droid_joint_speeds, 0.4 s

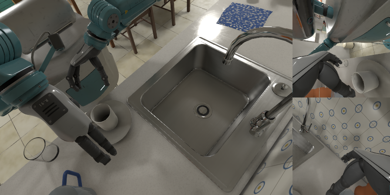R joints 146 20 -85 75 92 -97 55, 560 -89 1206, 0 0 -100, 100 0 0, 96, tips 15 -12 123, 21 106 124, 4 106 125. L joints 144 38 -88 122 139 -49 -60, 350 -7 1104, 41 -36 -84, 66 75 0, 86, tips 15 4 124, 22 -97 125, 4 -98 125. Torso joints 175. Camera 744 -47 1520, -44 26 -86, 69 71 -14

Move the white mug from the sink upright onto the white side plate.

[0.00, 0.00, 0.00, 0.00, 0.00, 0.00, 0.00, 0.00, 0.000, 0.000, 0.000, 0.000, 0.000, 0.000, 0.000, 0.000, 0.000, 0.03, 0.00, -0.02, -0.02, 0.04, -0.01, -0.02, 0.10, 0.000, 0.000, 0.000, 0.000, 0.000, 0.000, 0.000, 0.000, 0.000, 0.000]
